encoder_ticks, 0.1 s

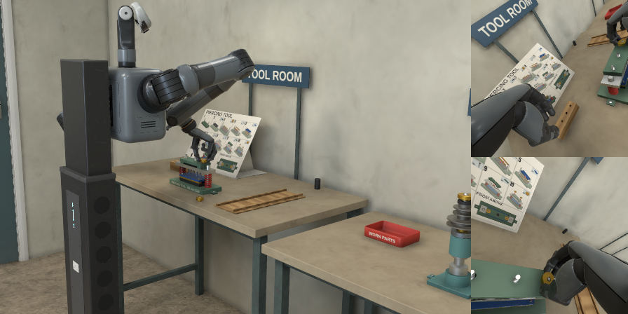R joints 104 29 -110 130 62 -86 156, 403 29 935, 1 1 -100, 88 -47 0, 21, tips 17 28 123, 25 64 124, 6 65 125, -14 43 56. L joints -16 53 26 131 72 -81 -8, 438 388 1015, 0 0 -100, -89 46 0, 18, tips 17 -29 124, 25 -64 125, 6 -64 125, -13 -40 67. Torso joints 686. Base. Camera -891 -1736 1393, 62 75 -20, 77 -64 1
3233,2373,801,3532,2753,1067,3825,21,17,28,123,25,64,124,6,65,125,-14,43,56,1871,2657,2343,3543,2873,1129,1953,18,17,-29,124,25,-64,125,6,-64,125,-13,-40,67,686,0,0,2048

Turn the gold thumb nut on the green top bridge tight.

3204,2331,860,3467,2887,984,3949,6,17,30,123,25,63,124,6,63,125,-13,43,56,1869,2656,2344,3546,2872,1129,1954,18,17,-29,124,25,-64,125,6,-64,125,-13,-40,67,686,0,0,2048
